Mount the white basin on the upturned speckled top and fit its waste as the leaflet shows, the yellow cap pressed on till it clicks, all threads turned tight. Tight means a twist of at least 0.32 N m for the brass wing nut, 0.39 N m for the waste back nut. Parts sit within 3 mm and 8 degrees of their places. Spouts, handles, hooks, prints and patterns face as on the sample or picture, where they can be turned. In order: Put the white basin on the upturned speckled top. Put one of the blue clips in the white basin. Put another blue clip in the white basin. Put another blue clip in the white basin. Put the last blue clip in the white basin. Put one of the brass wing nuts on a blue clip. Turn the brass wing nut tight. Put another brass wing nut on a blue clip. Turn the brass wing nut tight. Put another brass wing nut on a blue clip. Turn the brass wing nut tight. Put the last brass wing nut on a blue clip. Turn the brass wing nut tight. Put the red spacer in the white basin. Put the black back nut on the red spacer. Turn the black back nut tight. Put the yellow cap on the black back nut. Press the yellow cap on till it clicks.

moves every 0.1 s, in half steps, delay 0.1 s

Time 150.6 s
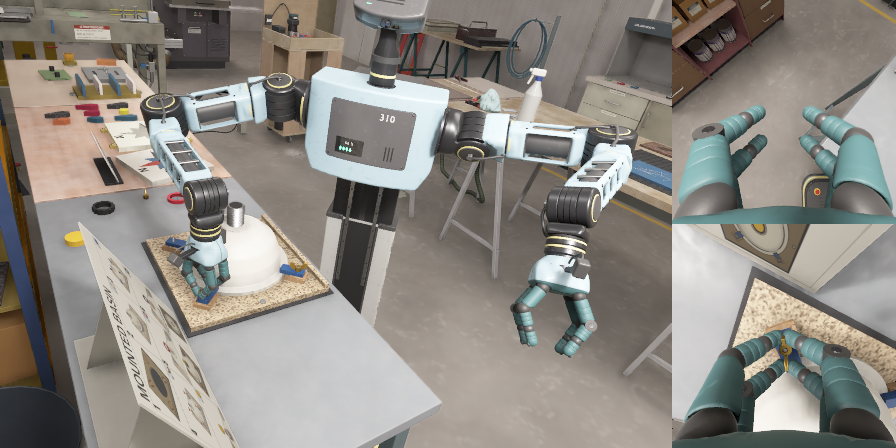C530 R453661451500600500416500554000t518493630i519506630m481510629r481497630e415594517 L600618387485579440403500524038t518527631i519473631m481473631r481527630e652568483

hold
hold
hold
hold
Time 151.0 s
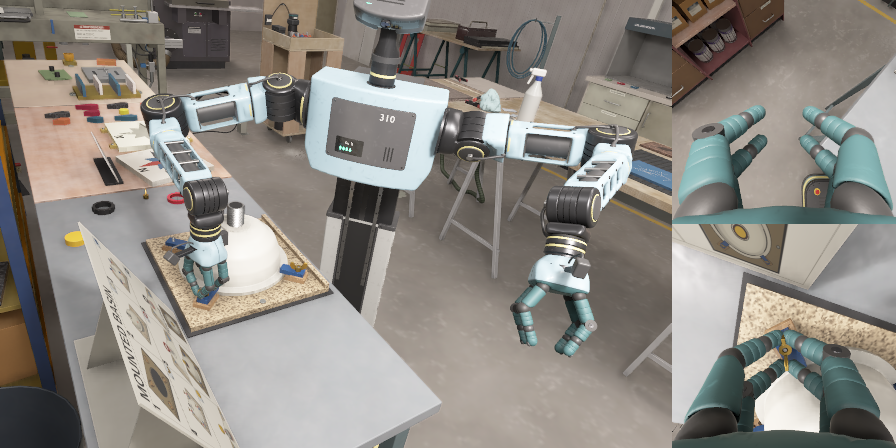C530 R453661451500600500422500563000t518493630i519506630m481510629r481497630e415594517 L600618387485579440403500524038t518527631i519473631m481473631r481527630e652568483

R497498505500524500500
R497498505500548500500
R497498505500576500500
R497498505500590500500
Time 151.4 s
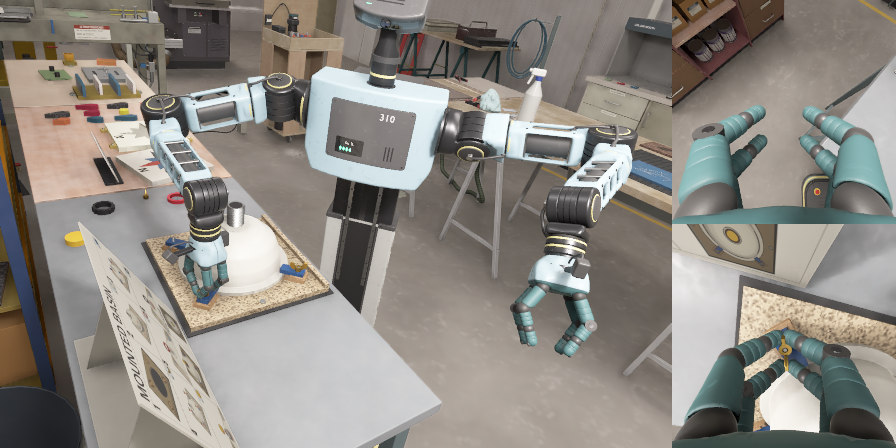C530 R453661451500600500429500571000t518493630i519506630m481510629r481497630e415594517 L600618387485579440403500524038t518527631i519473631m481473631r481527630e652568483

R497496505500586500500
R497496505500572500500
R497498505500554500500e500496498
R497498505500538500500
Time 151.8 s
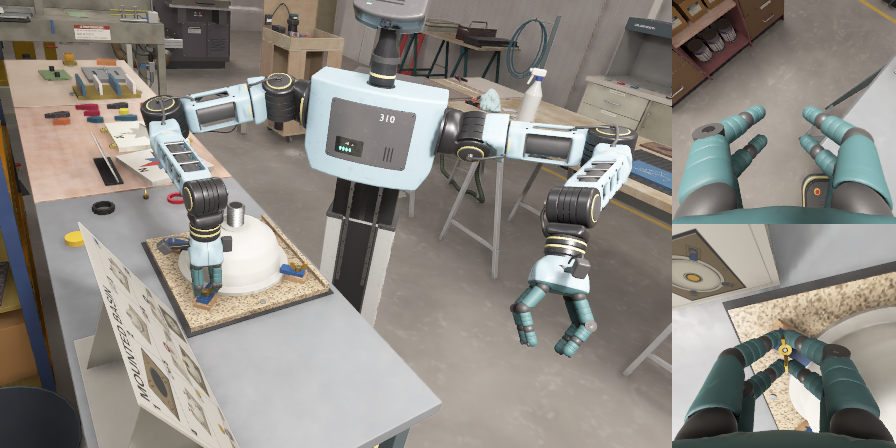C530 R453661451500600500468500595000t518493630i519506630m481510629r481497630e415595517 L600618387485579440403500524038t518527631i519473631m481473631r481527630e652568483

R497496505500524500500
Ri500461465r500535470
hold
hold
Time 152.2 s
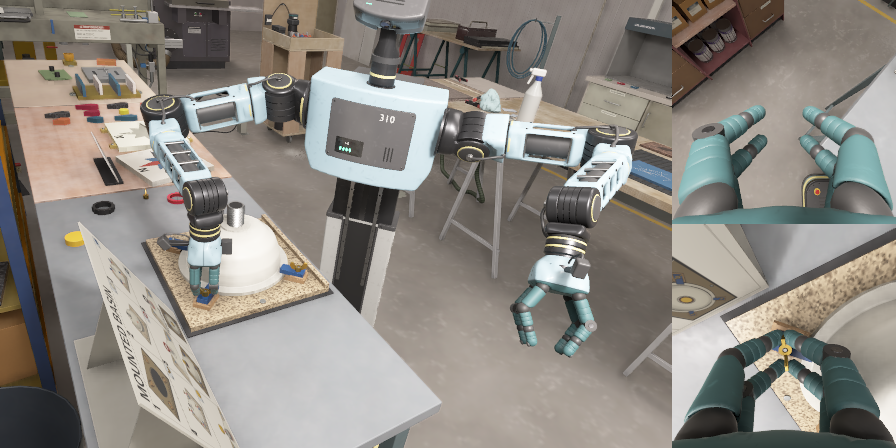C530 R453661450500600500485500599000t518493630i519506630m481510629r481497630e415594517 L600618387485579440403500524038t518527631i519473631m481473631r481527630e652568483

hold
R497496505500526500500
R497496505500552500500
R497496505500580500500
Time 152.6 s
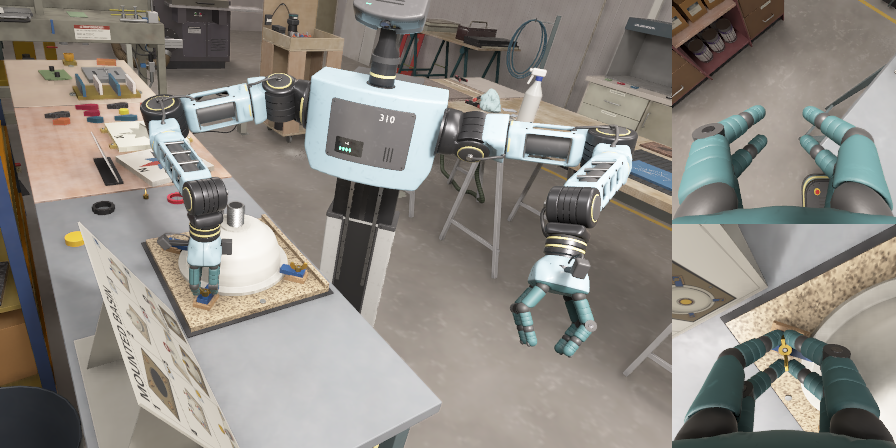C530 R453661450500600500489500599000t518493630i519506630m481510629r481497630e415594517 L600618387485579440403500524038t518527631i519473631m481473631r481527630e652568483

R498496507500592500500
R498496507500586500500
R499496506500572500500
R499496506500554500500
